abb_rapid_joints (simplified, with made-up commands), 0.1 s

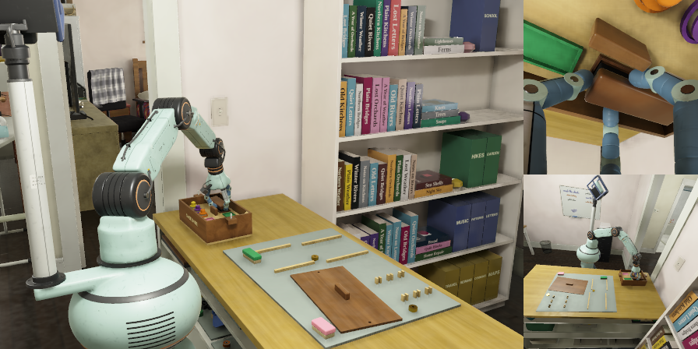R joints 41 56 66 1 39 -43, 508 -475 887, 15 -21 -97, 99 6 14, 40, tips 0 -28 146, 25 15 146, -24 14 146. Torso joints 304. Base. Camera -1361 248 1586, 87 -41 -28, -43 -90 -1
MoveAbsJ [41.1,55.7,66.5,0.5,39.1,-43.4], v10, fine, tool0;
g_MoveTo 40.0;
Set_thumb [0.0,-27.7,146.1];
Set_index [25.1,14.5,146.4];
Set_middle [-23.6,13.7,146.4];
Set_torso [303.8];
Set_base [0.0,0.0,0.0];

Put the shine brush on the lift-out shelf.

MoveAbsJ [41.1,55.6,66.6,0.6,39.0,-43.4], v10, fine, tool0;
g_MoveTo 41.2;
Set_thumb [0.0,-29.7,146.1];
Set_index [27.1,15.5,146.4];
Set_middle [-25.6,14.7,146.4];
